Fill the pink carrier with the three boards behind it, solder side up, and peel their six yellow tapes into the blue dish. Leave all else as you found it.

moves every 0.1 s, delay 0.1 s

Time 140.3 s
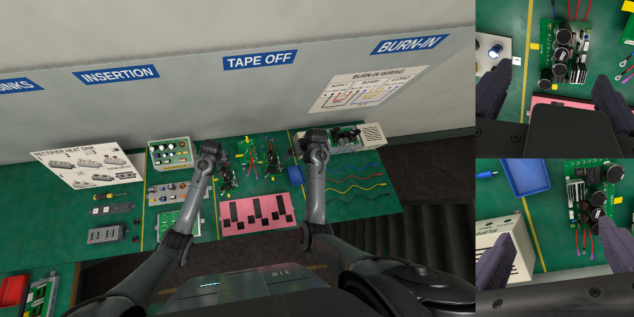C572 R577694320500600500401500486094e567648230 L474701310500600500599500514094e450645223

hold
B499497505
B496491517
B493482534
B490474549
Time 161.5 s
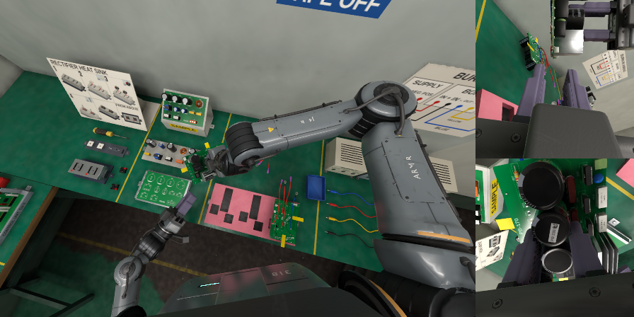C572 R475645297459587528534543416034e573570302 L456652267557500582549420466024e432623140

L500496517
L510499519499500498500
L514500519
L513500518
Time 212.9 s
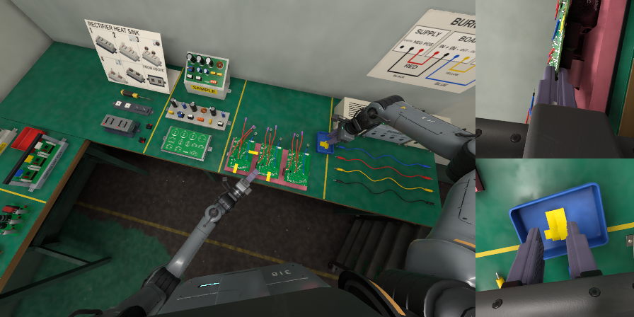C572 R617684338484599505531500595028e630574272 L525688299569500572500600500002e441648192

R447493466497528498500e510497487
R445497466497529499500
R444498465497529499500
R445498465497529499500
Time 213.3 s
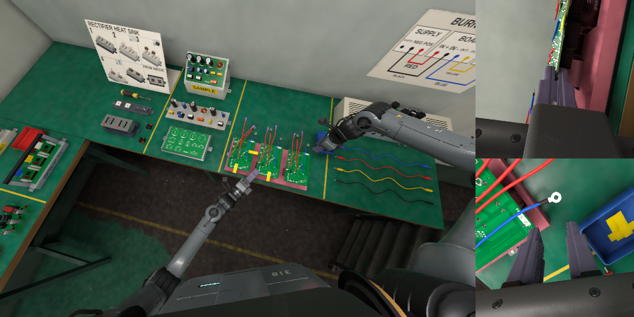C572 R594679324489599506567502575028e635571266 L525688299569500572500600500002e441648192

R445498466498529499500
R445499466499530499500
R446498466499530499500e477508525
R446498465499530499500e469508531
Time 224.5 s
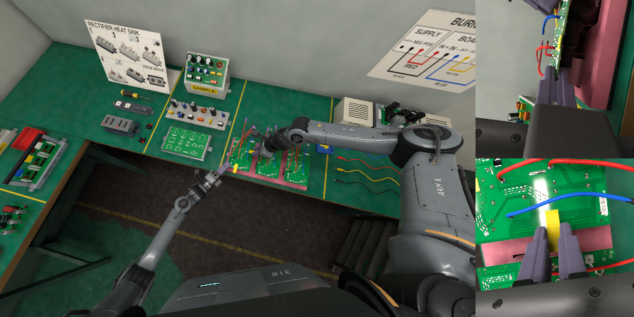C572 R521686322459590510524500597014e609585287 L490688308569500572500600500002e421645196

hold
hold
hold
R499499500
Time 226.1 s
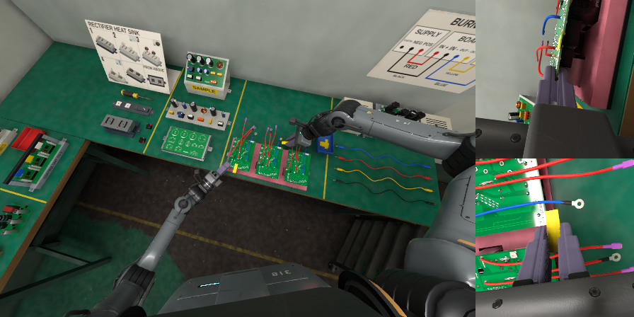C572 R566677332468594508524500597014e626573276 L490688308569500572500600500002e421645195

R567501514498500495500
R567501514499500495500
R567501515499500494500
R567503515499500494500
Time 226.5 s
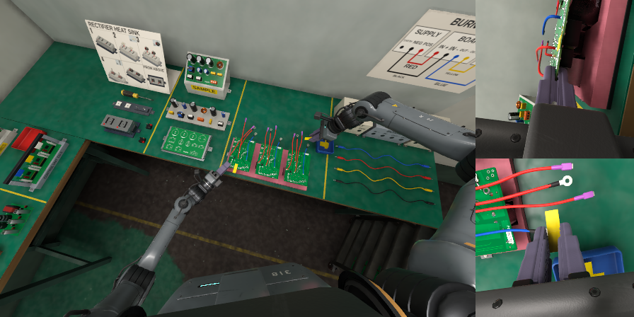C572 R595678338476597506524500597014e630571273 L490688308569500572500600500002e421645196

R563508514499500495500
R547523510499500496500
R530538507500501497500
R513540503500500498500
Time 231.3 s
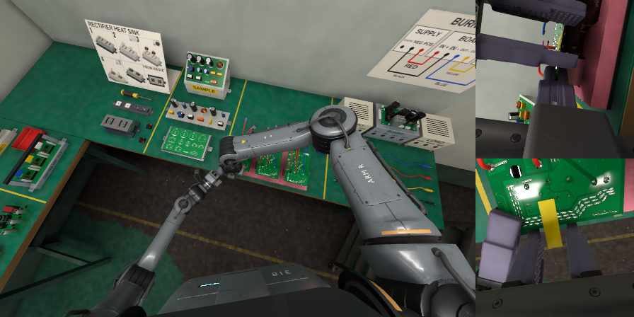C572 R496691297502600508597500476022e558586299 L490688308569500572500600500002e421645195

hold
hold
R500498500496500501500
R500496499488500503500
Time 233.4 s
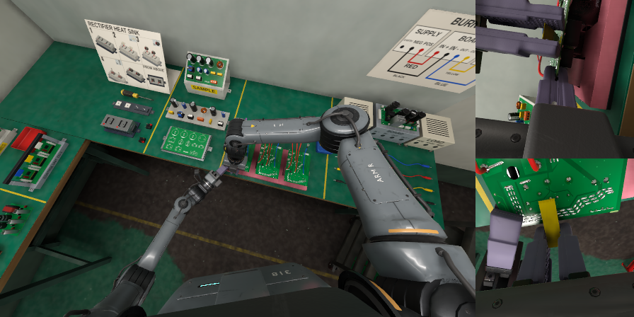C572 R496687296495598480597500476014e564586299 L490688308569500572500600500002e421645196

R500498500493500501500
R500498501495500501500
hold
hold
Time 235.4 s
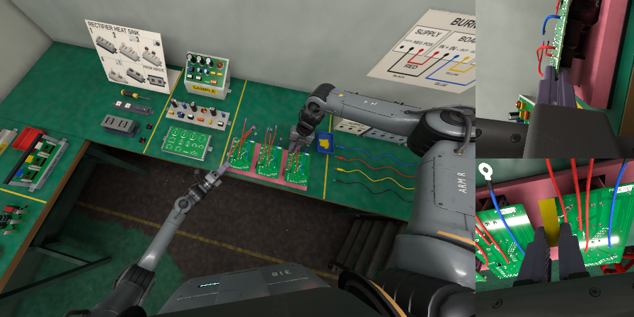C572 R570678323493596474597500476014e610572290 L490688308569500572500600500002e421645195

R563500523
R563501523
R563503522
R559508520
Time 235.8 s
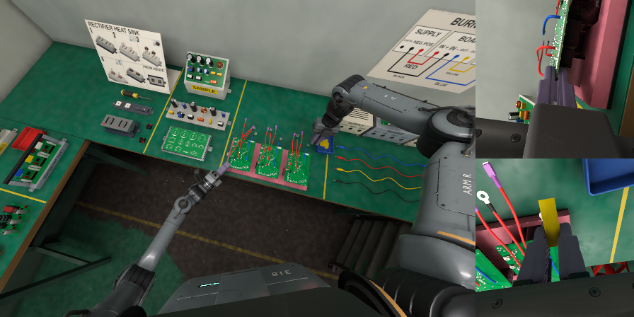C572 R598678333493596474597500475014e612571289 L490688308569500572500600500002e421645195

R545522516
R529536511e459545509
R513538506
R503531503
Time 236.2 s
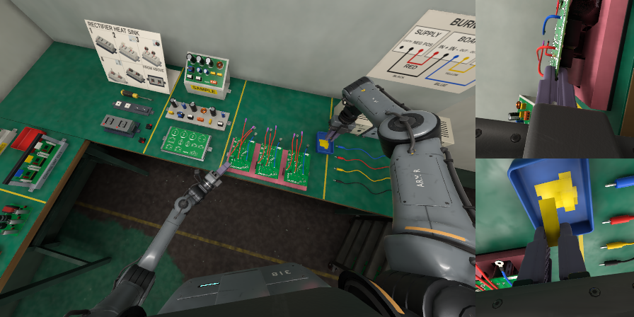C572 R618687340493596474597500475014e597585293 L490688308569500572500600500002e421645195

R500520501501500500500
hold
hold
hold
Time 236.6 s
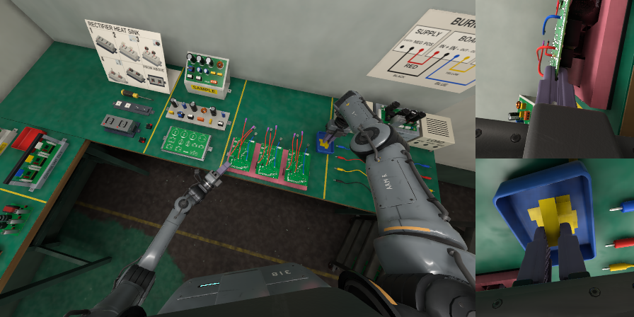C572 R620695341494597475597500476014e592594292 L490688308569500572500600500002e421645196

hold
hold
R499500500
hold
R499500500
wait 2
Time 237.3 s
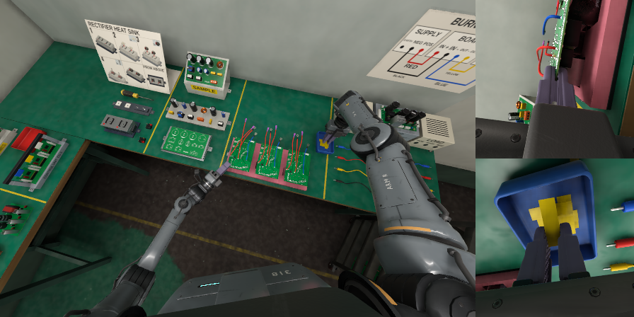C572 R619695341494597475597500476014e592594292 L490688308569500572500600500002e421645195

R500500500500500500514 L500500500500500500522
hold
hold
hold
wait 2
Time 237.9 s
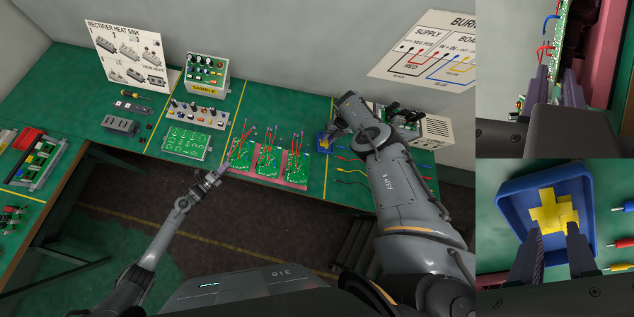C572 R619695341494597475597500476028e592594292 L490688308569500572500600500024e421645195

R500498500 L499500499
R500488500 L492500492
R500475500 L482500482
R500462500 L473500472
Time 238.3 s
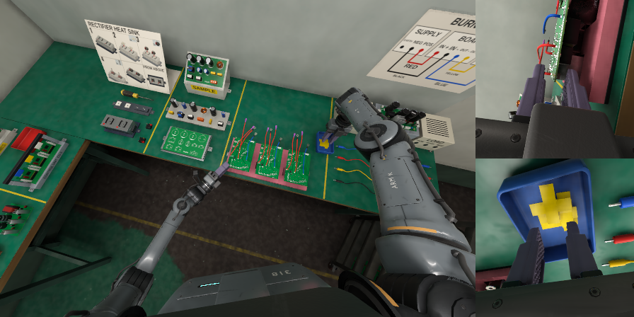C572 R619692341494597475597500476028e593592293 L487688305569500572500600500024e420645194

R500453499 L467500466
R500451499 L467500465
R500455499 L470500468
R499465499 L476500475
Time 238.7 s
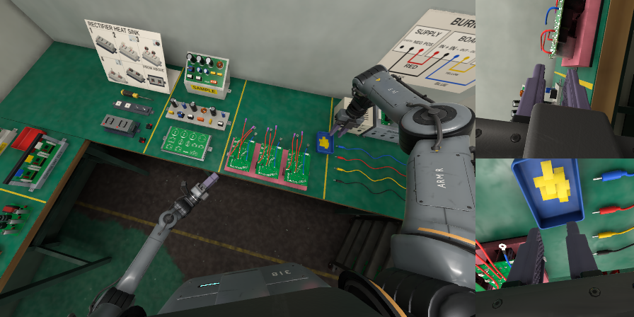C572 R619672341494597475597500476028e604574292 L474688291569500572500600500024e411640182

R500476499 L482500483
R500487500 L491500491
hold
hold
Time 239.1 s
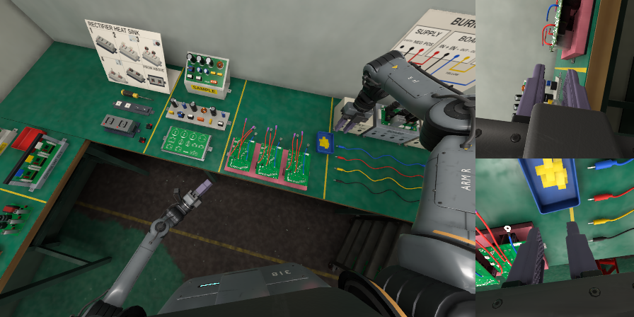C572 R619663341494597475597500476028e609566291 L467688284569500572500600500024e406636176

hold
hold
hold
hold
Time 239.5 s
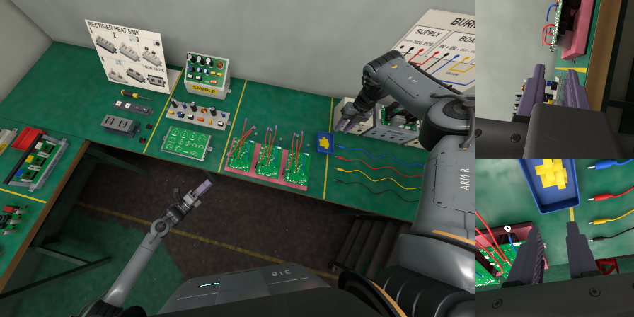C572 R619663341494597475597500476028e608566291 L467688284569500572500600500024e406636176

hold
hold
hold
hold
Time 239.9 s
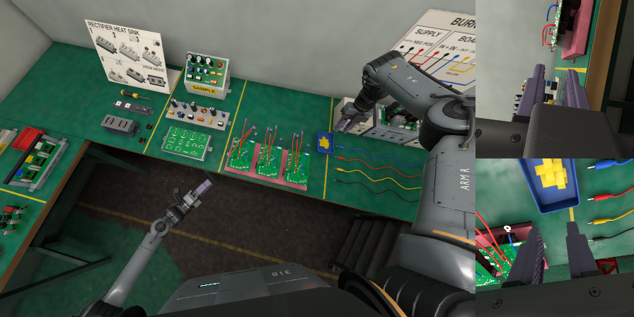C572 R619663341494597475597500476028e608567291 L467688284569500572500600500024e406636176

done
